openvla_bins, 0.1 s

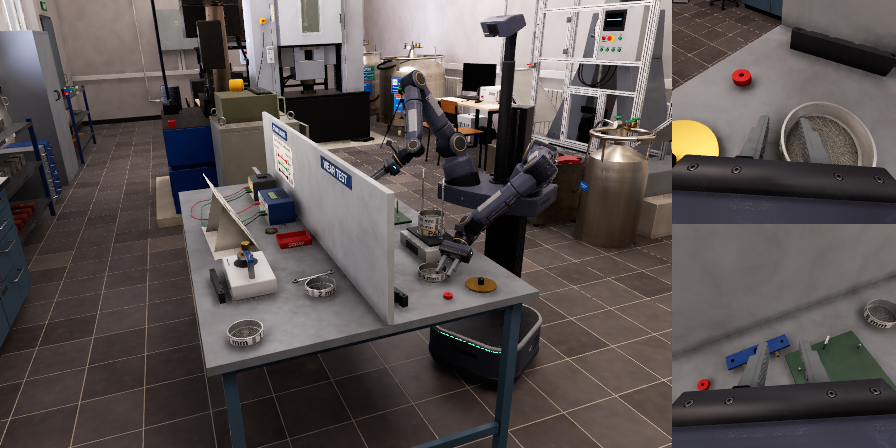R 165 -202 2172, -80 56 23, 1 -36 93, 35. L 389 172 1771, -54 74 -40, -76 -21 62, 35. Base. Camera 848, -4 -93 -36

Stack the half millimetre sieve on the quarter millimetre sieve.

128 128 128 128 128 128 81 128 129 128 128 128 128 80 128 128 128
